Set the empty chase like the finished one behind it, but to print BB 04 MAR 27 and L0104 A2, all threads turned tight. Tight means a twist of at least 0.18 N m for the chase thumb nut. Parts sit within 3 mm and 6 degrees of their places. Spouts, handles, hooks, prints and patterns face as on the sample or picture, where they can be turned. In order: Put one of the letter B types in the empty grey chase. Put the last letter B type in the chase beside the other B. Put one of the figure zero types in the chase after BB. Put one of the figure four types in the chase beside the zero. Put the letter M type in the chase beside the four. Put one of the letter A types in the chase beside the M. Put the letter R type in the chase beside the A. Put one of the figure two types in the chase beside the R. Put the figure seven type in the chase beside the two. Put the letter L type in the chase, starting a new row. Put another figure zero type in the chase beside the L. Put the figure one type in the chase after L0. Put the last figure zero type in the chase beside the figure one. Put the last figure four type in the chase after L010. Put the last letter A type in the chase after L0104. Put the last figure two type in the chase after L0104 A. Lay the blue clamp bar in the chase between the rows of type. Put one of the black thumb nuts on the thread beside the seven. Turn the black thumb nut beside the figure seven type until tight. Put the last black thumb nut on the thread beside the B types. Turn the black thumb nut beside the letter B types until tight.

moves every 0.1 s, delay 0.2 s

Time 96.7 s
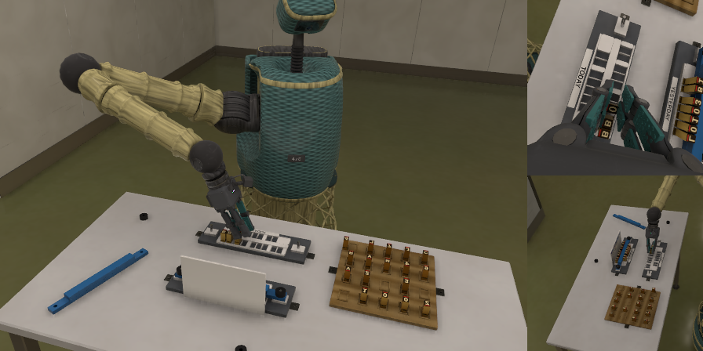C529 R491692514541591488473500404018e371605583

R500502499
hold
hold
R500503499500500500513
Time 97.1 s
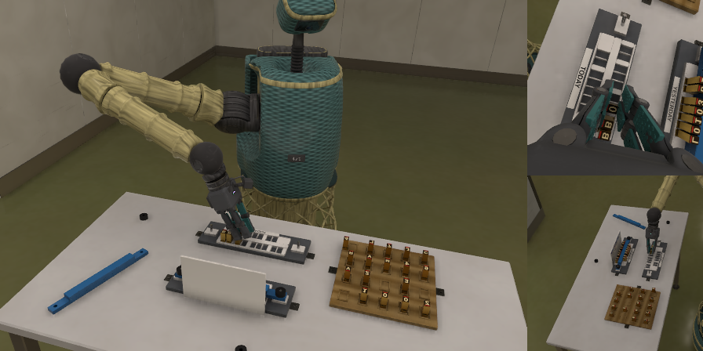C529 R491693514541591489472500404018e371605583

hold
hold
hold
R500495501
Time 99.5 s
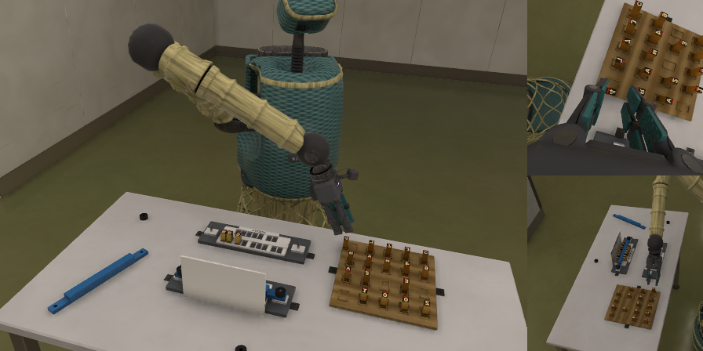C529 R561685512541591491477500403034e433575546

R508503500
R504503500
R502503500
hold
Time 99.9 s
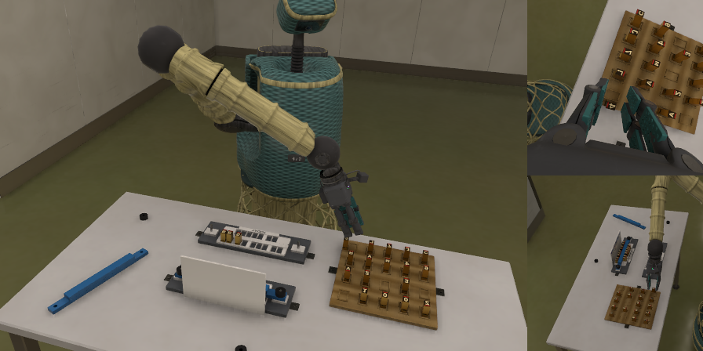C529 R567686512541591491477501403034e440575542

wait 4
R500500500
hold
hold
hold
R500503500500501500500
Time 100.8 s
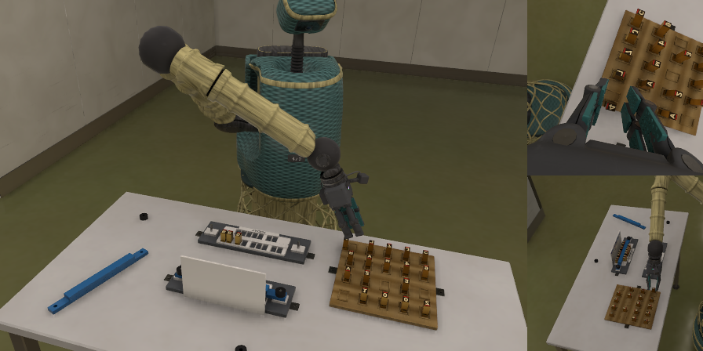C529 R567687512541591491478501403034e441576542

R500506499500502500500
R500508500
R500510500
R500510500
R500508500
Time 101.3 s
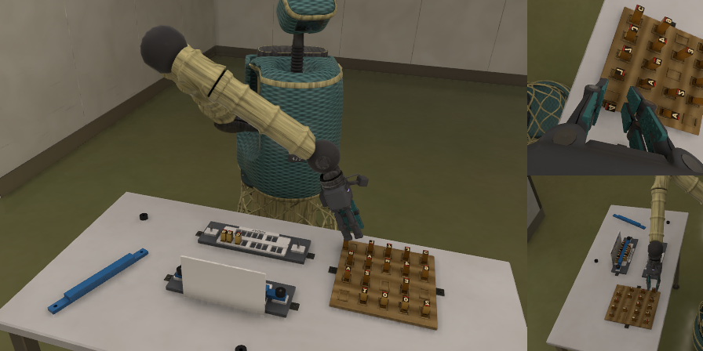C529 R567689512541591490476501403034e442575542

R500506500
R500504500
hold
hold
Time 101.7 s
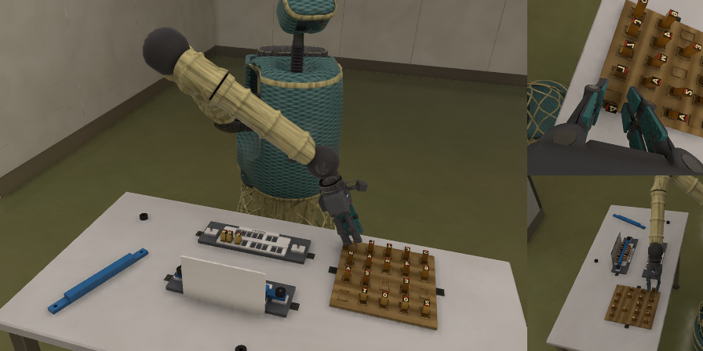C529 R567693512541591490476501403034e443576541

R501500500499500500466
hold
hold
R500500500
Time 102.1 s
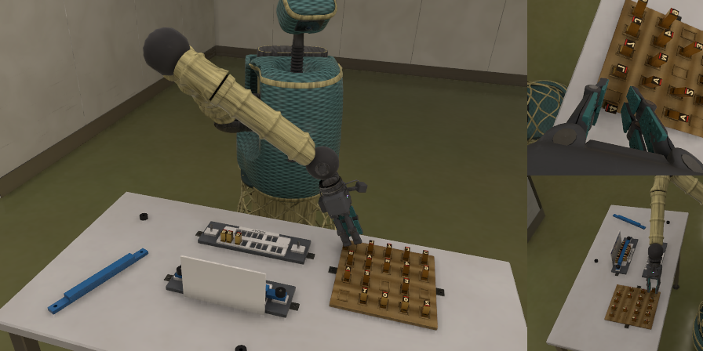C529 R567694512541590490476500403029e444576541

hold
hold
R500493500
R500485501
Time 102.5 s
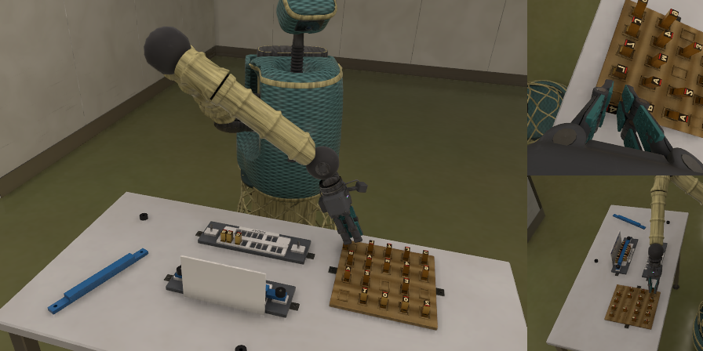C529 R567694512541590489476500403018e444576541

R500475501
R499470501e488494510
R494477500e487496509
R489487500e485499507
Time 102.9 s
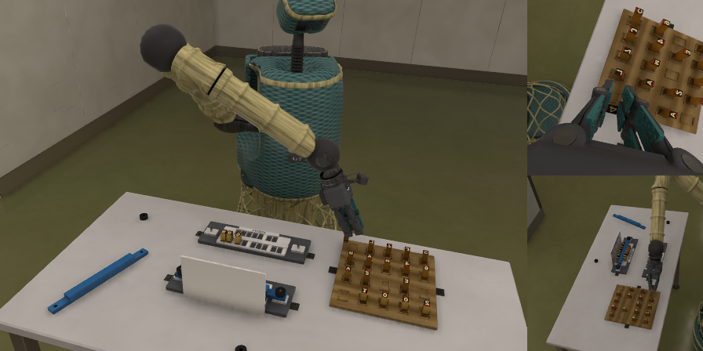C529 R567688512541590489476500403018e441575543

R481496500501500500500
R473499500
R463500500
R455500500
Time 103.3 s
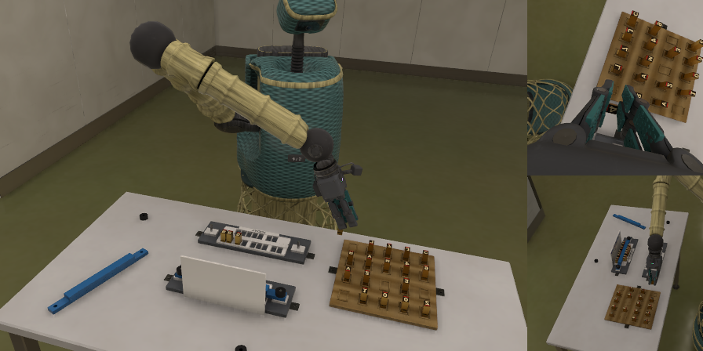C529 R562681512541591490476500403018e434574546

R449499500
R443500500500501501500e447513527
R439500500e445516532
R438500500e443522534
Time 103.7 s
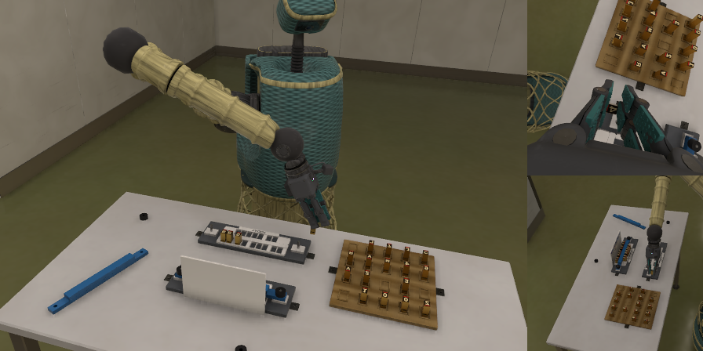C529 R540681512542590490476500403018e415579553

R441500500
R446500500
R455500500500501501500
R463500500
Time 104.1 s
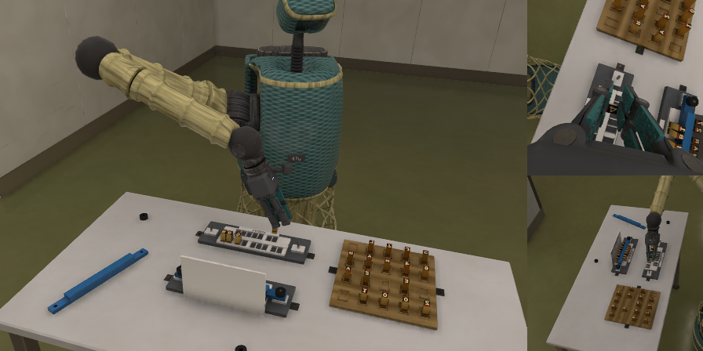C529 R514681512542590489475500403018e391589568

R473501500
R481502499
R488507499
R492511500
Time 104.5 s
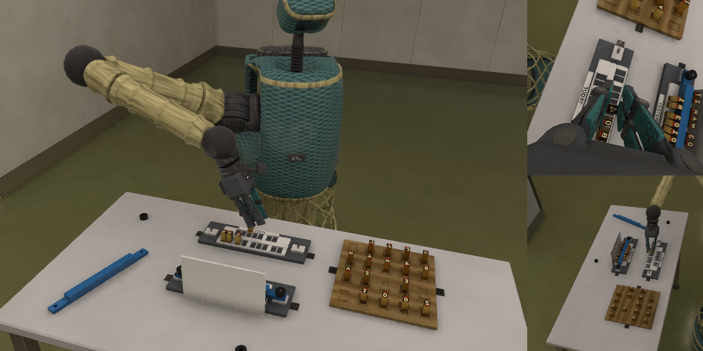C529 R499681513541590489474500403018e377598579

R496513500
R498512500
R500511500
R500509501
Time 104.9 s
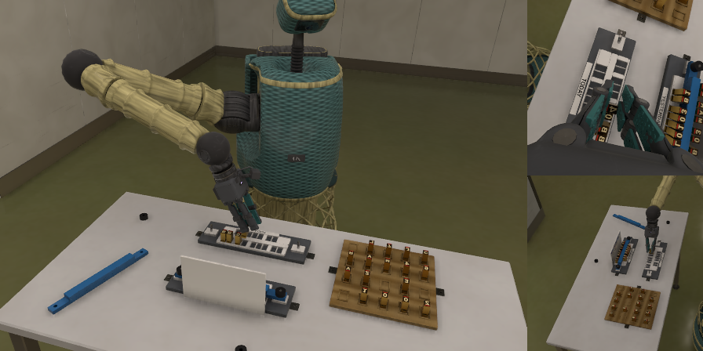C529 R496686512541591489474500403018e374601581

R500507501
R500505500
hold
hold
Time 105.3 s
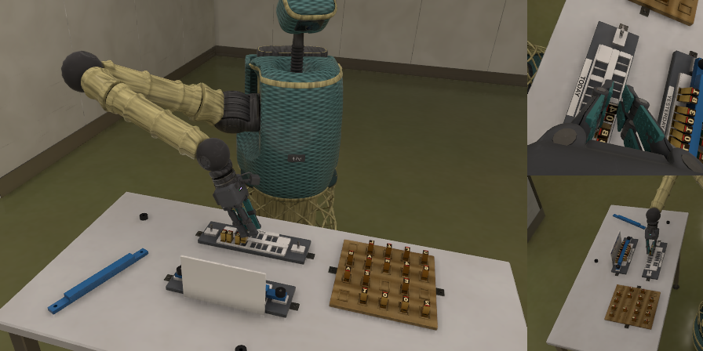C529 R496690513541591489474500403018e374602580

hold
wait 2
R500502500500501500500
R500504500500502500500
R500504501
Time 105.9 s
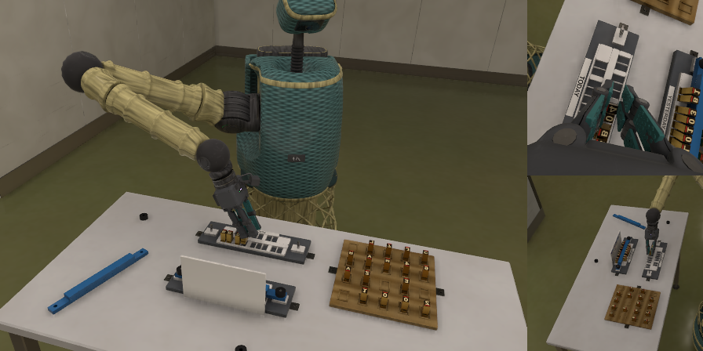C529 R496691513541591489474500403018e374602579

R500504501
R500504500
R500504500
R500504499
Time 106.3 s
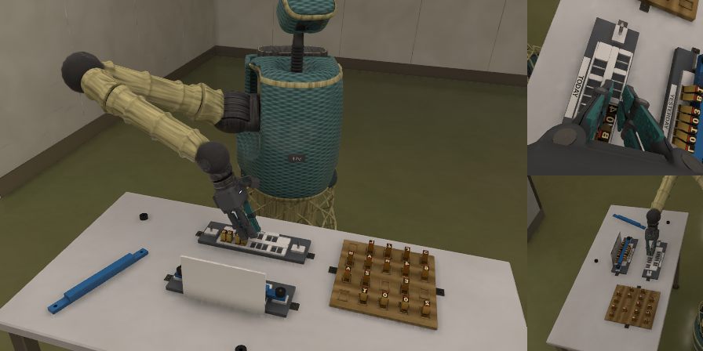C529 R496692513541591488472500404018e374602579

hold
R500502499
hold
hold
R500503500500500500513
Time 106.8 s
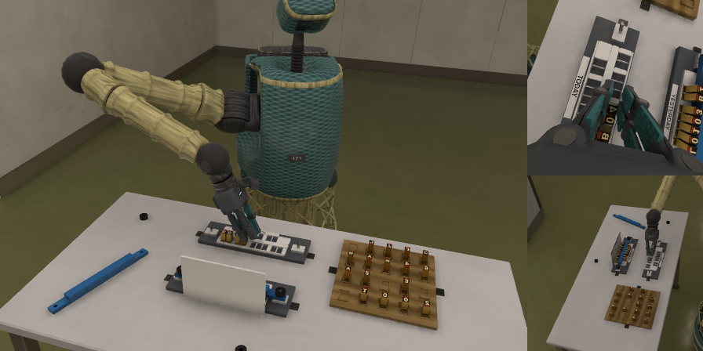C529 R496693512541591488472500404018e374603579

hold
hold
R501499500
R501495500
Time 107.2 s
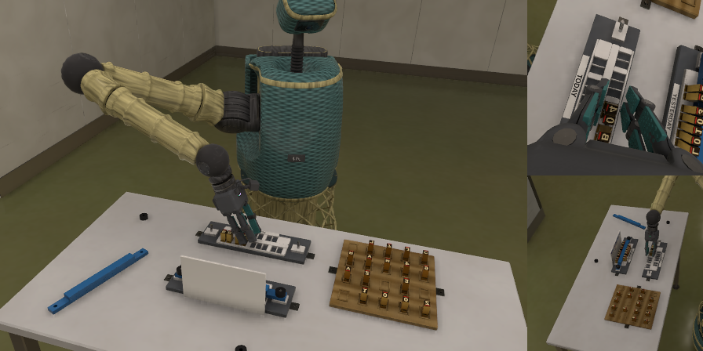C529 R496694512541591489472500404031e374603579

R500490500
R501484500
R502477500
R507478499
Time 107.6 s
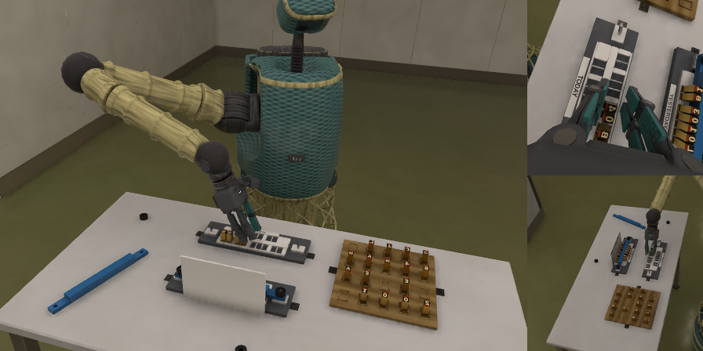C529 R496691512541591488472500404031e374603579

R513486497
R521494495
R529498493
R537499492
